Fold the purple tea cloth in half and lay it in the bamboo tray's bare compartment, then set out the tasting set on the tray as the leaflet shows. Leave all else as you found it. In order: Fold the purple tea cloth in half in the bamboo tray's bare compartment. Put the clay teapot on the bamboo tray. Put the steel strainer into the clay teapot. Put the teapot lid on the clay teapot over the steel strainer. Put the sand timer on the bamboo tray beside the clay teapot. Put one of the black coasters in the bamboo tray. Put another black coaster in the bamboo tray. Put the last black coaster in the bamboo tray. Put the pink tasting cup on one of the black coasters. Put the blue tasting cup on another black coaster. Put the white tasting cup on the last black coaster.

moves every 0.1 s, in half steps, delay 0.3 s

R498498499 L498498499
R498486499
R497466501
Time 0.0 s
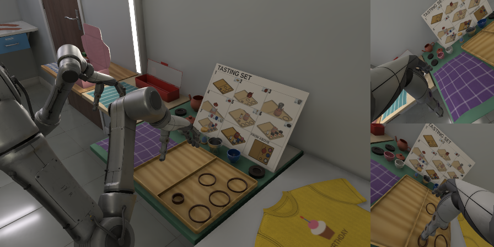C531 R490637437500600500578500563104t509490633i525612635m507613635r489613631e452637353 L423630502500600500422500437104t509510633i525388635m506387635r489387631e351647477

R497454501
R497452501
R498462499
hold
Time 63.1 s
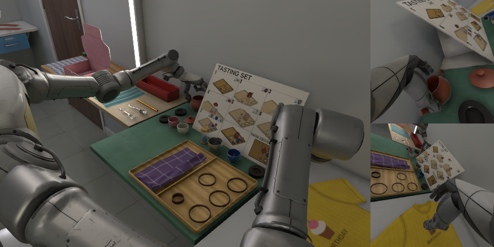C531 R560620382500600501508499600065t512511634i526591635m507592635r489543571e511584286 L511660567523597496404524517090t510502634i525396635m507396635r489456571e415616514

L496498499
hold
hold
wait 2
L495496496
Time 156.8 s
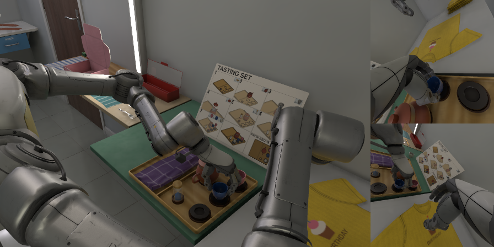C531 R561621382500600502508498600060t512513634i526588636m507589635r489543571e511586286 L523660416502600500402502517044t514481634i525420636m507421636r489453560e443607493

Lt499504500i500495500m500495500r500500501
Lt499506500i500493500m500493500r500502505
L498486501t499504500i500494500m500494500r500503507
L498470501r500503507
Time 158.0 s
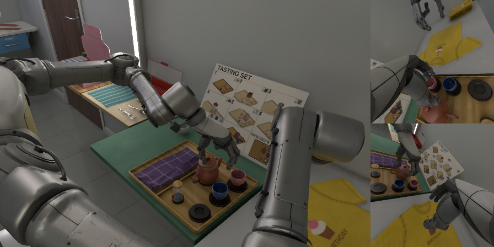C531 R561621382500600502508498600060t512513634i526588636m507589635r489543571e511586286 L520639426503600500402503522058t513487634i525412635m507412635r489457571e440594502

L467508601501506502500
L468514599501506502500
L468516599500506500500
L467516601500506500500
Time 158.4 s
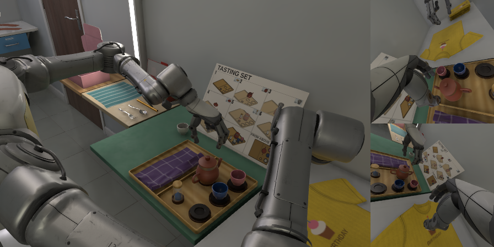C531 R561621382500600502508498600060t512513634i526588636m507589635r489543571e511585286 L515635444503600499404503527058t513487634i525412635m507412635r489457571e426587515

L467516601500506500500
L467516601500506500500e437478529
L467516601500506500500e438478525
L467516601500506500500
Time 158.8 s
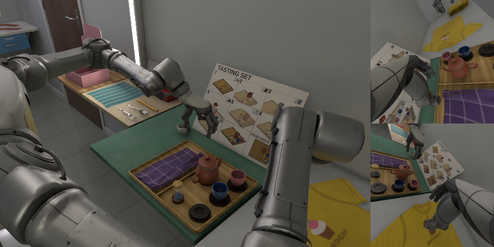C531 R561621382500600502508498600060t512513634i526588636m507589635r489543571e511586286 L508639465502600500405502531058t513487634i525412635m507412635r489457571e410586525

L468516599499506502500
L466518598499506502500
L469520595502504501500
L470522591502504501500
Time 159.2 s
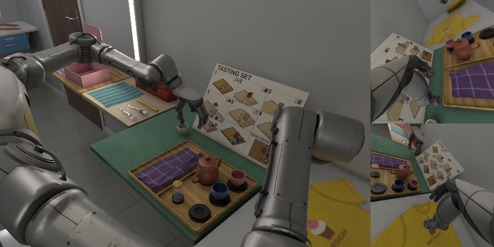C531 R561621382500600502508498600060t512513634i526588636m507589635r489543571e511586286 L501643489502600499407502536058t513487634i525412635m507412635r489457571e396582531

L475522576500506500500
L482524553500506500500
L489518528
L495508511502502501500
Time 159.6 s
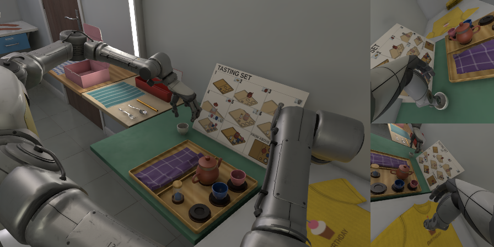C531 R561621382500600502508498600060t512513634i526588636m507589635r489543571e511586286 L495647507501600499408502539058t513487634i525412635m507412635r489457571e387580533

L498500501
hold
hold
hold
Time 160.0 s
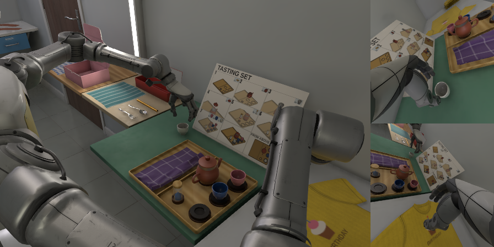C531 R561621382500600502508498600060t512513634i526588636m507589635r489543571e511586286 L493651515502600499409502542058t513487634i525412635m507412635r489457571e384581533

hold
L499498498
hold
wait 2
L498518499e507508498
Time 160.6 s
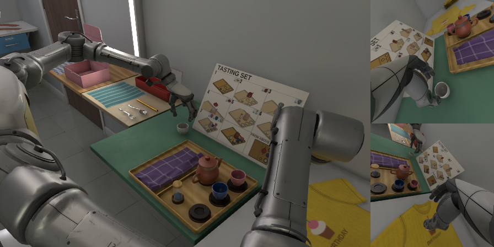C531 R561621382500600502508498600060t512513634i526588636m507589635r489543571e511586286 L493651514501600500409501542058t513487634i525412635m507412635r489457571e385581533

L496536499e511518497
L496544499498498499500e511520497
L496540499e505522497
L496534499
L496530499
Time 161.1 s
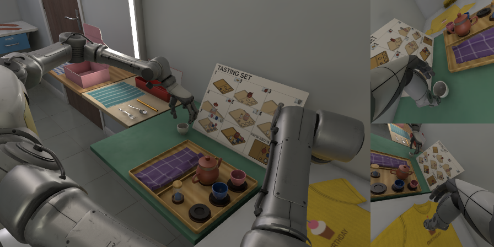C531 R561621382500600502508498600060t512513634i526588636m507589635r489543571e511585286 L493654514501600500409501542058t513487634i525412635m507412635r489457571e385583533

L498518499
hold
L498500499
hold
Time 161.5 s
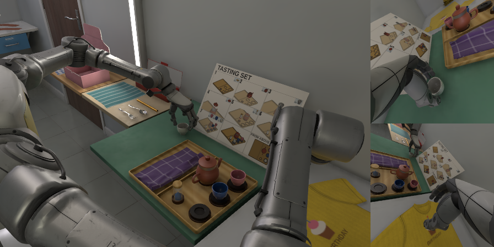C531 R561621382500600502508498600060t512513634i526588636m507589635r489543571e511585286 L493663514501600499409502542058t513487634i525412635m507412635r489457571e386587533

Lt500498500i500502500m500502500
Lt501495500i500505500m500505500
hold
Lt501495500i500505500m500505500
Li500505500m500505500
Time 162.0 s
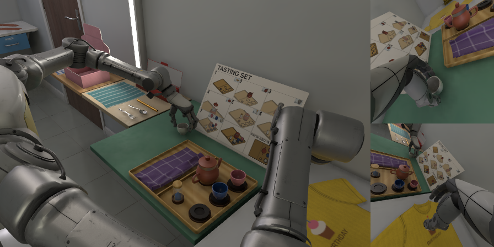C531 R561621382500600502508498600060t512513634i526588636m507589635r489543571e511585286 L493664514502600499409502542058t513486634i525413636m507412635r489457571e386588533

Lt501497500i500505500m500505500
Lt500497500i500505500m500505500
Lt500501500i500501500m500501500
Lt500496500i500502500m500501500
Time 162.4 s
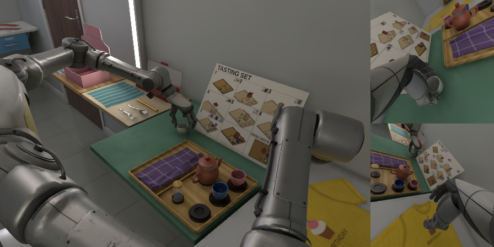C531 R561621382500600502508498600060t512513634i526588636m507589635r489543571e511585286 L493664514502600499409502542045t513481634i525419636m507419635r489457571e386588533

Lt501491499i500503499m500502499r500500497
Lt501490499m500503499
Lt501490499i499505499m500505499r500500497
Lt500491499i499506499r500500497
Lt500492499r500500497
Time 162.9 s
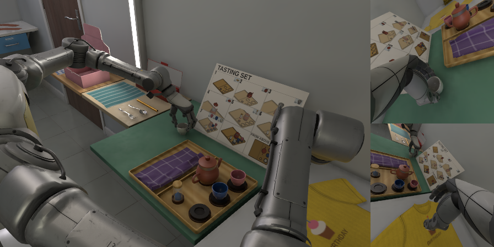C531 R561621382500600502508498600060t512513634i526588636m507589635r489543571e511585286 L493664514502600499409502542042t514480634i526422636m507421635r489457569e386588533

Lt500491499r500500497
L499494498t500491499r500499497
L499478496
L499458489t501491499r500499497
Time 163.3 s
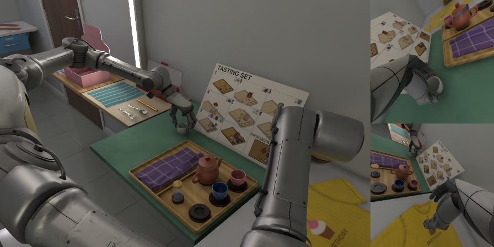C531 R561621382500600502508498600060t512513634i526588636m507589635r489543571e511585286 L493664514502600499409502542042t514480634i526422635m507422635r489457566e386588533

L500438473
L499424454
L498430432t501491499m500504499r500498499
L493446412
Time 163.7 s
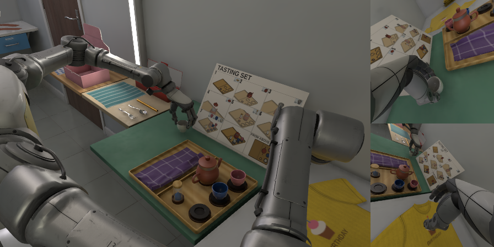C531 R561621383500600502508498600060t512513634i526588636m507589635r489543571e511585286 L493658513502600499409502541042t514480634i526422635m507422635r489456562e385586533

L491468401e518492497
L490482397500502500500
L497490393
L503494394
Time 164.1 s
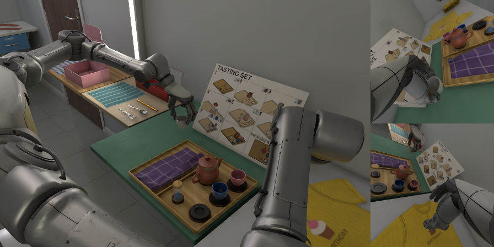C531 R561621382500600502508498600060t512513634i526588636m507589635r489543571e511585286 L492645497502600499409502541042t514480634i526422635m507422635r489454561e385580533

L509494394
L512494393t501490499i500504500
L516494394t501490499
L517494396t500491498i499505499
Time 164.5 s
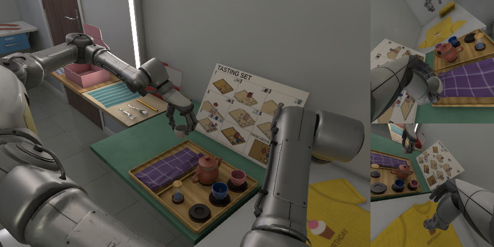C531 R561621382500600502508498600060t512513634i526588636m507589635r489543571e511586286 L493643475502600500409502542042t514480634i526422635m507422635r489454561e392583532

L517494396e581524460
L518494395e580520458
L520494395e582520450
L519496397e583520442
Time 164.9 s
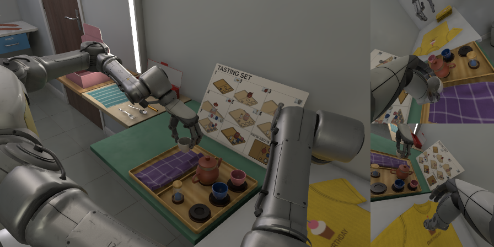C531 R561621382500600502508498600060t512513634i526588636m507589635r489543571e511586286 L497643452501600499409502542042t514480634i526422636m507422635r489454561e407589526

L519498397e580520437
L519502397e575524433
L518514401e567528431
L516526407t500491499
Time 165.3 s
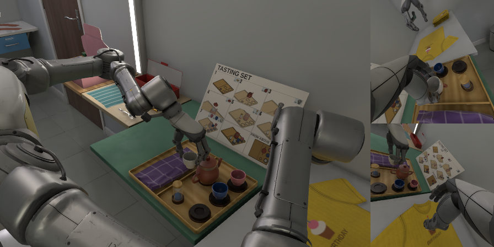C531 R561621382500600502508498600060t512513634i526588636m507589635r489543571e511586286 L501642433501600500409501542042t514480634i526422635m507422635r489454561e424593516

L512542420
L507550435
L503548457
L501538475t500490499
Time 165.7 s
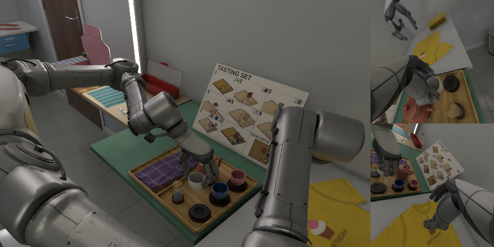C531 R561621382500600502508498600060t512513634i526588636m507589635r489543571e511585286 L506646409501600500409501542042t514480634i526422635m507422635r489454561e439599501

L499522489t500490499
Lt500491499
Lt500491499
Lt500491499
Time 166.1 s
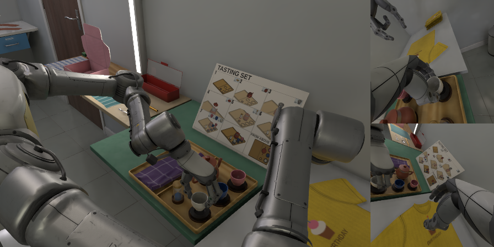C531 R561621382500600502508498600060t512513634i526588636m507589635r489543571e511585286 L507656401501600500409501542042t514480634i526422635m507422635r489454561e443607492

Lt500490499
Lt500490499
Lt500490499
L495496503t500491498i500504499
Lt500491498
L498498501t500491498
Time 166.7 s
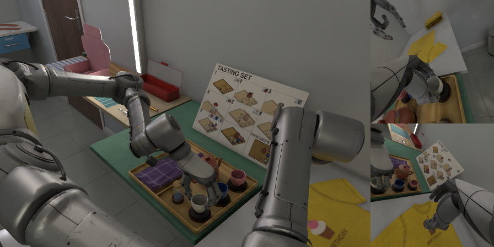C531 R561621382500600502508498600060t512513634i526588636m507589635r489543571e511585286 L507656401502600499409502542042t514480634i526422635m507422635r489454561e443608492

Lt500491499
Lt500491499
L498502501t500491499
L498508501t500491499
L499514502t500491499
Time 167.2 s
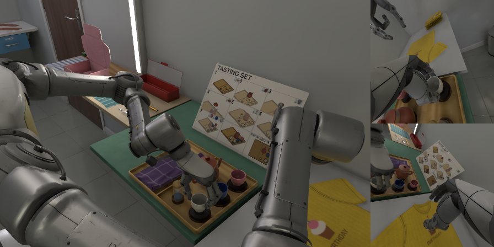C531 R561621382500600502508498600060t512513634i526588636m507589635r489543571e511585286 L507656401502600499409502542042t514480634i526422635m507422635r489454561e443608492

L500516500t500491499
L498512499t500491499
Lt500491499
Lt500491499
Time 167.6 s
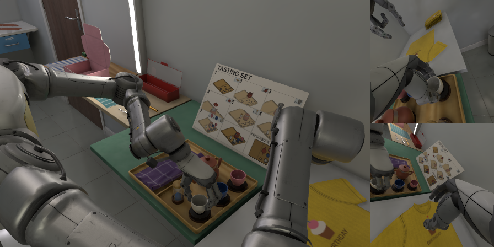C531 R561621382500600502508498600060t512513634i526588636m507589635r489543571e511585286 L507658401502600499409502542042t514480634i526422635m507422635r489454561e442610492

Lt500491499
Lt501491499
Lt500495499i499502500m500502499
L498498501t500501500i500501500m500501500
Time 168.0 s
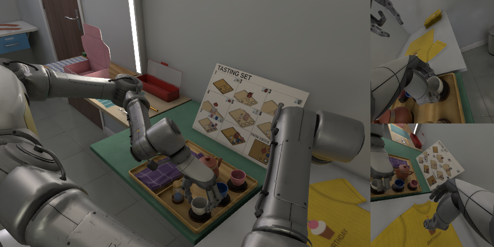C531 R561621382500600502508498600060t512513634i526588636m507589635r489543571e511585286 L507660401502600499409502542042t514480634i526422635m507422635r489454561e442611491

Li500499500m500499500
hold
Lt500501500i500499500m500499500
Li500498500m500498500
Lt499505500i500495500m500495500
Lt499507500i500491500m500491500r500502505
L498488501t499509500i500489500m500489500r500501506
L498470501t499509500i500489500m500489500r500501506
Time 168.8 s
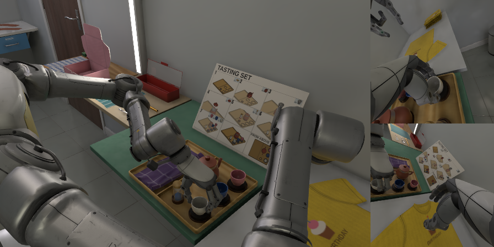C531 R561621382500600502508498600060t512513634i526588636m507589635r489543571e511585286 L507660401502600499409502542046t513482634i526420635m507420636r489454561e442611492

L495446511t499509500i500490500m500490500r500501505e509456513
L489424528r500502504
L485412548r500501503
L481416563
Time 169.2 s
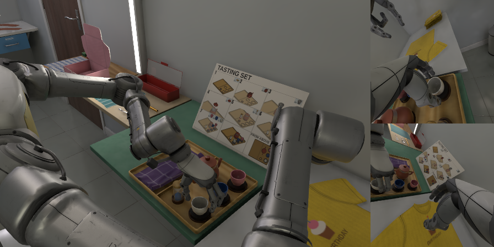C531 R561621382500600502508498600060t512513634i526588636m507589635r489543571e511585286 L507657401502600499409502542067t512491634i526408636m507408636r489455566e442609492

L479424575r500500501
L477430583
L476434587t500499500
L475438589
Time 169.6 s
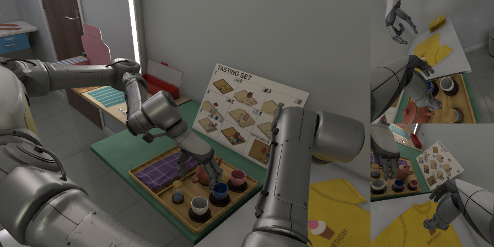C531 R561621382500600502508498600060t512513634i526588636m507589635r489543571e511585286 L505641410502600499409502542080t511497634i526402635m507402636r489457571e440597501

L476444591
L476450591e435446549
L479466577
L483486555
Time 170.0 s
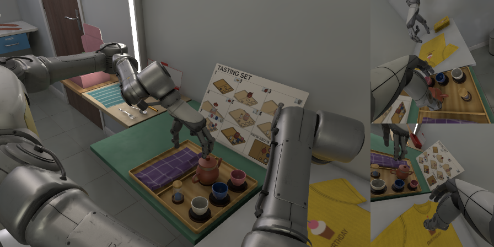C531 R561621382500600502508498600060t512513634i526588636m507589635r489543571e511585286 L501628425502600499409502542079t511497634i526402635m507402636r489457571e428585514

L489500534
hold
hold
hold
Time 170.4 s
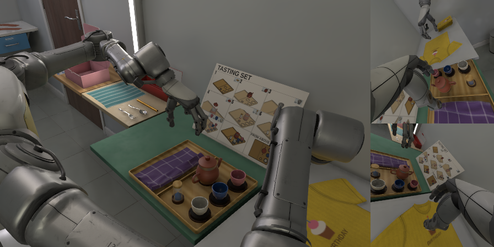C531 R561621382500600502508498600060t512513634i526588636m507589635r489543571e511586286 L496620444502600499409502542079t511497634i526402635m507402636r489457571e415578523

hold
hold
hold
hold
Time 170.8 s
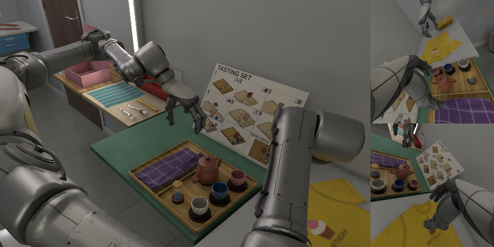C531 R561621382500600502508498600060t512513634i526588636m507589635r489543571e511586286 L496620445502600499409502542079t511497634i526402635m507402636r489457571e413578524

hold
hold
hold
hold
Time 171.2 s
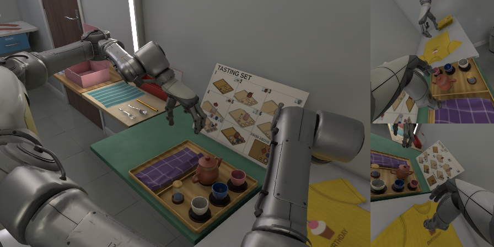C531 R561621382500600502508498600060t512513634i526588636m507589635r489543571e511586286 L496620446502600499409502542079t511497634i526402635m507402636r489457571e413578524

hold
hold
hold
hold
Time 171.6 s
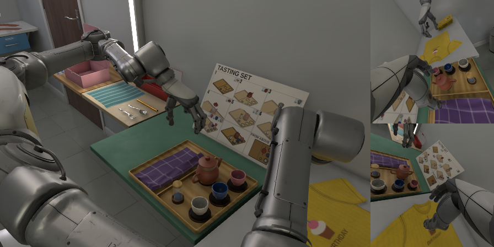C531 R561621382500600502508498600060t512513634i526588636m507589635r489543571e511586286 L496620445502600499409502542079t511497634i526402635m507402636r489457571e414578524

done
